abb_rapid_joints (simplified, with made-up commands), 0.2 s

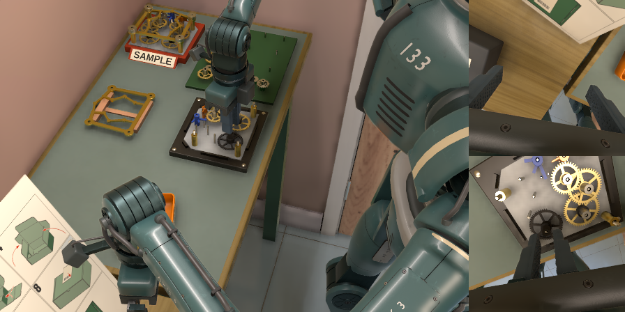R joints 86 56 -116 120 74 -67 96, 350 -228 73, -2 0 -100, -46 -89 1, 18. L joints 57 42 -61 102 67 -100 51, 456 205 137, 0 0 -100, 0 -100 0, 110. Torso joints 501. Base. Camera 331 665 940, 1 -68 -73, -100 -3 1
T_ROB_R: MoveAbsJ [86.1,55.8,-115.5,120.5,73.7,-67.3,95.5], v10, fine, tool0;
T_ROB_R: g_MoveTo 18.0;
T_ROB_L: MoveAbsJ [56.7,42.4,-60.7,102.0,67.4,-99.7,51.4], v10, fine, tool0;
T_ROB_L: g_MoveTo 110.0;
Set_torso [501.0];
Set_base [0.0,0.0,0.0];

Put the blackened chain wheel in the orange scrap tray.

T_ROB_R: MoveAbsJ [86.1,55.9,-115.5,120.4,73.8,-67.2,95.3], v10, fine, tool0;
Set_base [-0.2,0.0,0.0];
